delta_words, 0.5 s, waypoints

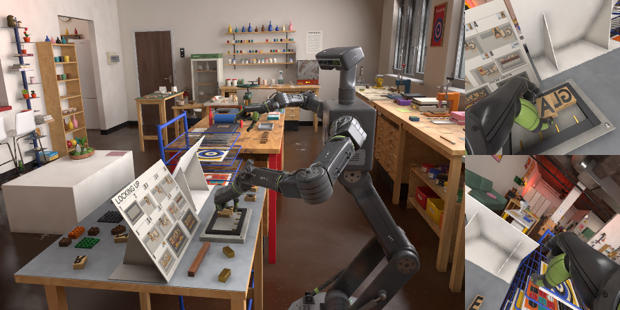R 38 336 1769, -51 86 1, -86 -51 8, 37, tips 15 11 124, 15 82 126, 6 44 74, -10 40 66, -22 40 59. L -38 587 1350, 4 93 37, 98 4 -19, 30, tips 15 -15 124, 16 -75 125, 6 -45 63, -10 -42 56, -22 -41 51. Base. Camera 657, -1 26 96, 100 2 0

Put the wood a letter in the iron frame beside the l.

R right 0 open 1t500500500i500501500m500500500r500500500l501500499 L down 1 near 2 ccw 1 close 15t502481497i502518496m500501501r500500501l501500501 B500500500
